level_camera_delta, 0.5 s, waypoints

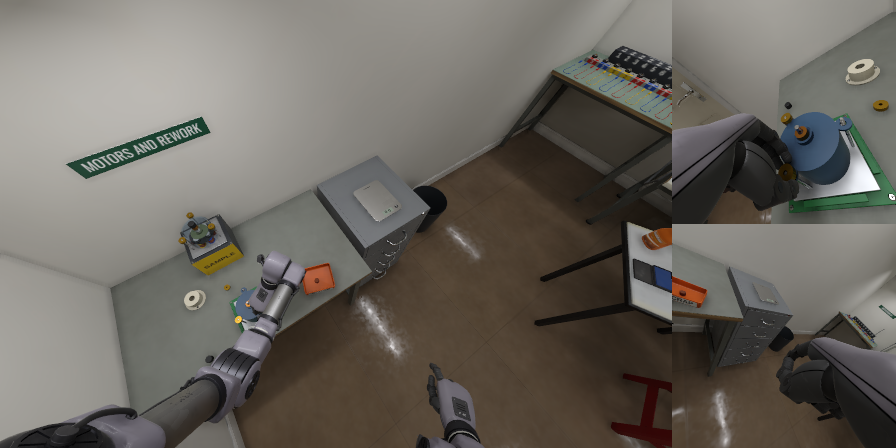R 261 773 -77, 0 100 0, 31 0 95, 0, tips 32 78 94, 26 110 121, 5 41 64, -11 37 59, -27 36 54. L -265 913 189, 0 100 0, 60 0 80, 23, tips 15 -28 124, 22 -67 125, 5 -65 125, -11 -40 66, -27 -38 60. Base. Camera 1019, 0 87 50, 100 0 0

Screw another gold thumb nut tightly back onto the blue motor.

R500500500501500500500i500500500m500500500r500500500l500500500 L501500500500544500491t500494499i500505500m500505500r500500500l500500500
